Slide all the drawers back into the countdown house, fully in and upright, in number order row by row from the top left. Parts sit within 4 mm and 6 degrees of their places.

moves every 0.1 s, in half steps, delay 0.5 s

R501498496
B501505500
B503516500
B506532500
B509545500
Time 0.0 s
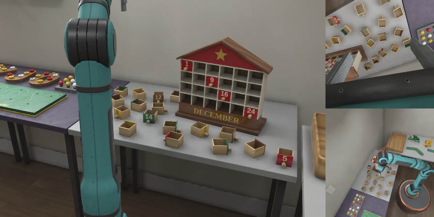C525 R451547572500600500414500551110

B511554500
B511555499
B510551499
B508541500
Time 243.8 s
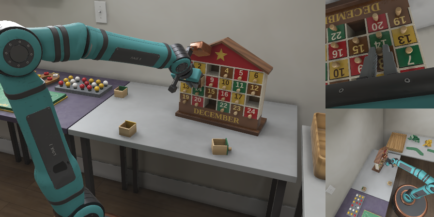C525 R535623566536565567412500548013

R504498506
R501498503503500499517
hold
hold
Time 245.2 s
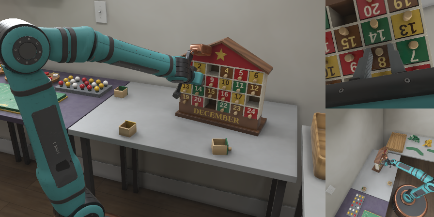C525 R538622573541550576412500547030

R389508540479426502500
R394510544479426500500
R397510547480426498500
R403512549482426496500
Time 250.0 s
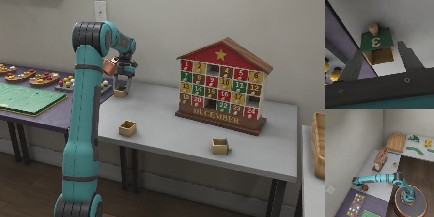C525 R446662642487594468593500463067

hold
hold
hold
hold
hold
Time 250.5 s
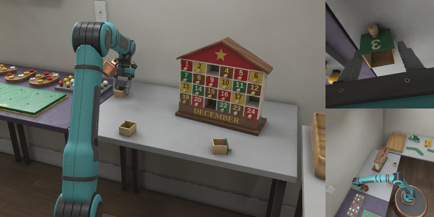C525 R445663642487594468593500463066

R502476494500502500500
R506458487502508501500
R518450464502524501500
R530460438503542499500
R544476415501558498500
R552486403503568499500
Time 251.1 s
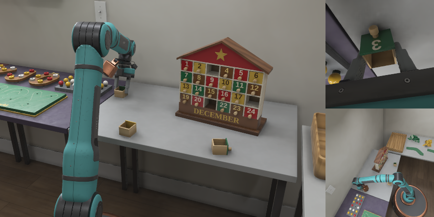C525 R446662642487594468593500463051

R556494396503572499500
R556496396503574499500
R556496396501574498500
R558498397501574498500
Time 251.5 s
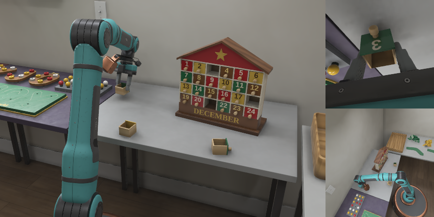C525 R449656635482594472585500447051

R560498397501574498500
R560498397501574498500
R564498399501574498500
R568498400500572500500
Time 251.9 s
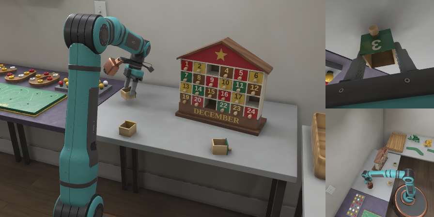C525 R460655614472595485547500412051

R575498402500572500500
R580498406499572502500
R587500410502572501500
R590504415501568503500
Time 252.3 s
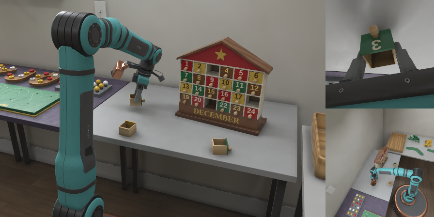C525 R470655598469595498507500400051

R579518431502556501500
R560530450500540500500
R534538473501522498500
R514534488500510500516
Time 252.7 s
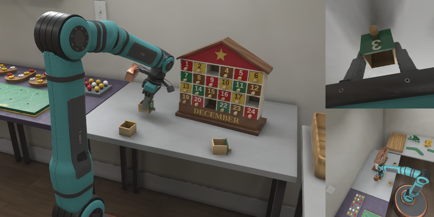C525 R486655578470594515456500410051

R503520497
R501508498
hold
hold
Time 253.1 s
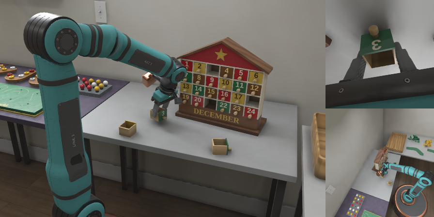C525 R498660568475594523432500426051

hold
hold
hold
R497498501
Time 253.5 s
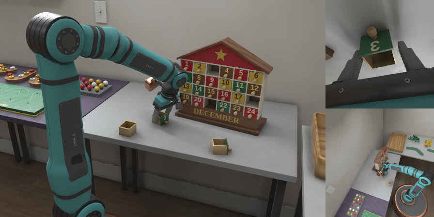C525 R498663568475594524431500427067

hold
hold
R498498499
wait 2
R504478493
R510456488
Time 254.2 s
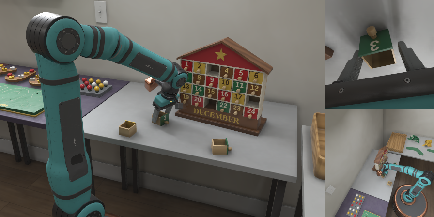C525 R498663568475594524431500427067

R514432481505500504500
R517428478510500509500
R523452474515500513500
R528486471517500518463
R527508473520500523500
R524510478525500527500
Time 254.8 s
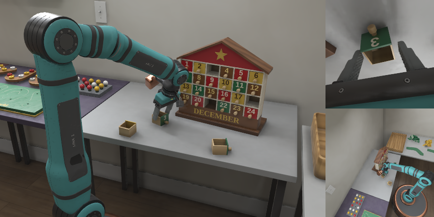C525 R500657566474593524431500427067

R521498481523500526500
R520490483521500521500
R514488488513500512500
hold
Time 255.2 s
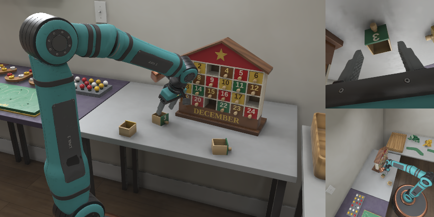C525 R504651562466588533431500427055

hold
hold
R494518504500496500500
R491536510500492500500
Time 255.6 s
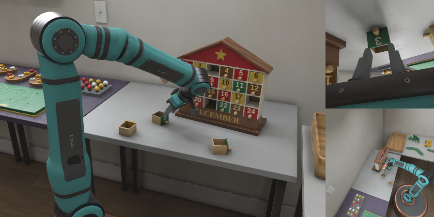C525 R508651559453577544431500427030

R489552515499490502500
R489552515500490500500
R489548513
R489538509
R492526504
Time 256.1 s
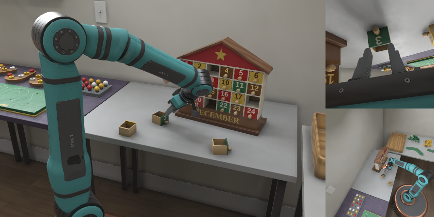C525 R508653559452575545432501426030

R495514503
R496506501
hold
hold
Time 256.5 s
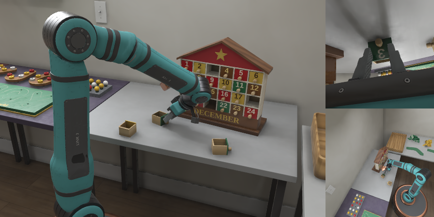C525 R506661562450575542436500423030

R498498499500500500479
hold
hold
hold
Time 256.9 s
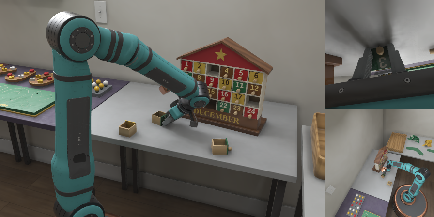C525 R505665563450575542436500423030

hold
R499498497500500500497
R499498497500500500497
R498498499500500500505
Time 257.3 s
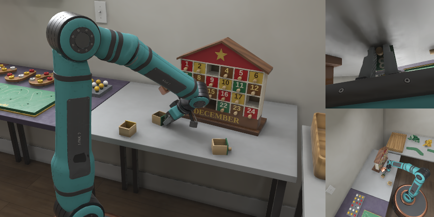C525 R505665562449575542436500423013

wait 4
R501476496
R504454489500504500500
R505422472499520497500
R506404454499538497500
R515396446499556497500
R530400451499566497500
R548406463498570499500
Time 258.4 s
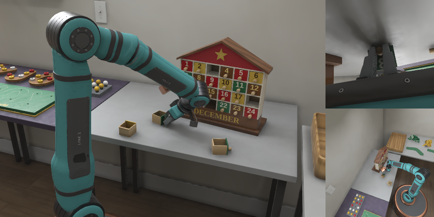C525 R506663562449575542436500423012

R562408471498572499500
R569410476501572498500
R571410476501574498500
R574410479503574499500
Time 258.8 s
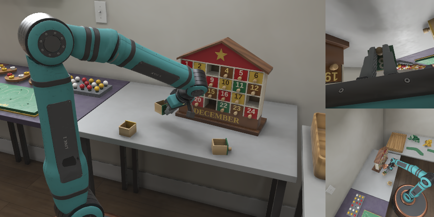C525 R508647554462576553419500442012

R575412482503572499500
R579420490503570497500
R576426497503564497500
R566444504501550496500
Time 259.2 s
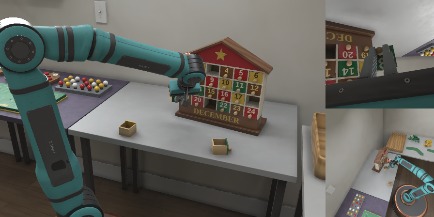C525 R519630549489577563401499483012

R548462509501536498500
R527480507501520498500
hold
hold
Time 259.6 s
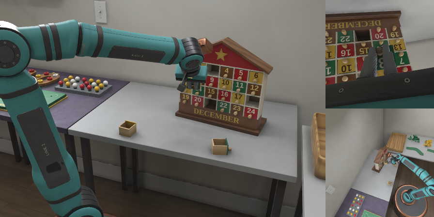C525 R535614546521576562405499533012

hold
R508498513503500497500
R518496529506500496500
R525498541
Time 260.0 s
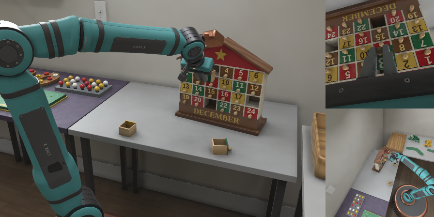C525 R541609547531575558412500548012

R523498545504500499500
R522500543505500497500
R522500543508498496500
R521500540515498492500
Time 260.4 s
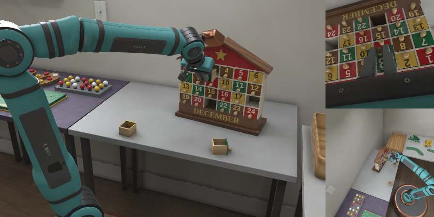C525 R542609548532574559412500548012

R521500540520500490500
R515498532523500488500
R511498525520500490500
R508498515515500492500
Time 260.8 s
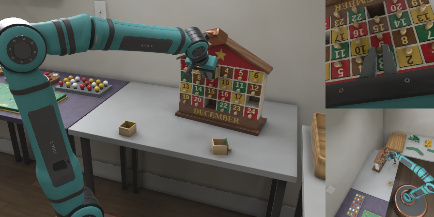C525 R547609558533572561412500548012

R507496511510500495500
R504496508
R501498504503500499517
R499498502
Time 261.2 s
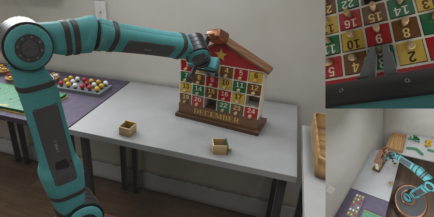C525 R550609564537563569412500547013

hold
hold
hold
hold
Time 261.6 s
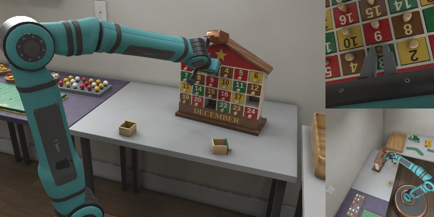C525 R552609566538558572412500547013

R486494477
R473490454498500499500
R463484432492500504500
R460482428485500508500
R466484437477500512500
R472484449475500513500
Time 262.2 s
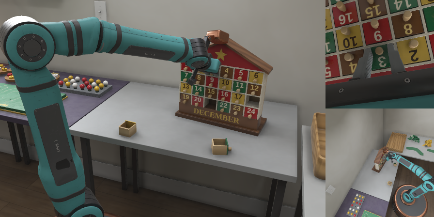C525 R552609566539557572412500547030

R483488469482500509500
hold
hold
hold
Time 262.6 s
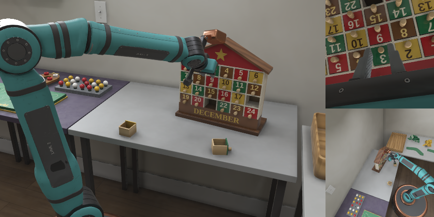C525 R546607555537562569412500547030

B500499500
B502491500
B504478500
B507462501
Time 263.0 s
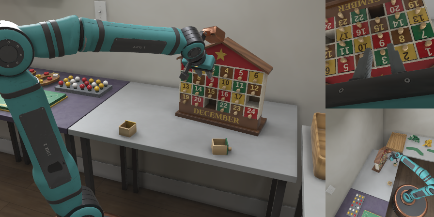C525 R543606550533570563412500547030

B509450501
B511444501
B510445501
B509451501
B507461500
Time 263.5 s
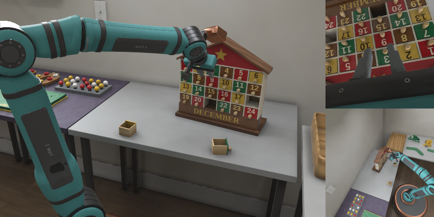C525 R546605549534570562412500547030

B505476500
hold
hold
hold
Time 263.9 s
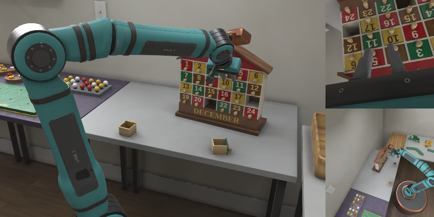C525 R567606541533571563412500547030

hold
hold
hold
hold
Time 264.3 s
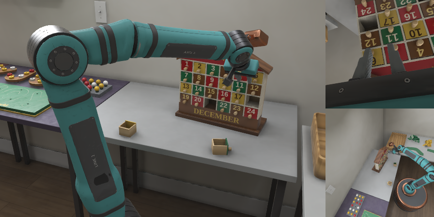C525 R578606537533570563412500547030

R496504494500490500500
R495514488497478501500
R492530479495458503500
R490542472493444502500
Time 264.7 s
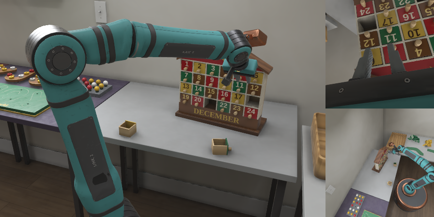C525 R578606537533570563412500547030

R489550467493432502500
R488552467496428501500
R488554465496426501500
R486556464496424501500
R487556462496424501500
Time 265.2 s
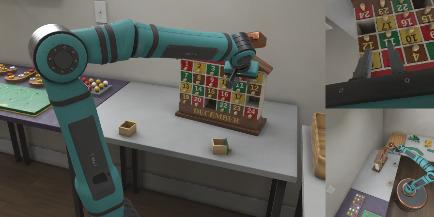C525 R577609535522572566405500531030

R487558462497424501500
R486556464497426501500
R486558464497426501500
R486558464497424501500
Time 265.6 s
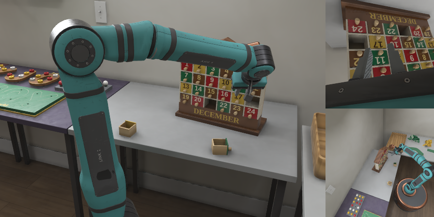C525 R575619529492574567401501487030

R487558462497424501500
R487558462498424499500
R486556464498426499500
R488556465497428501500
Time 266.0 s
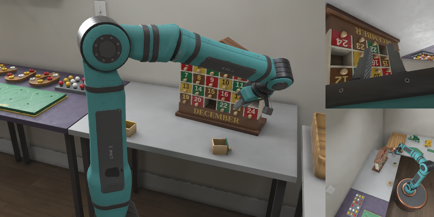C525 R573630522463575555418501443030

R489552467497432501500
R491542474497446501500
R492528480498462499500
R493512489498480499500
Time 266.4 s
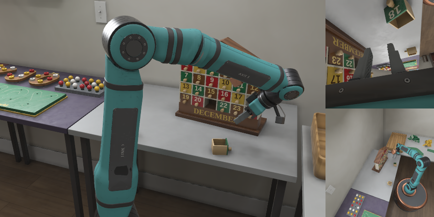C525 R571640516443576532453501412030

R496504494
hold
hold
R498498499500500500500
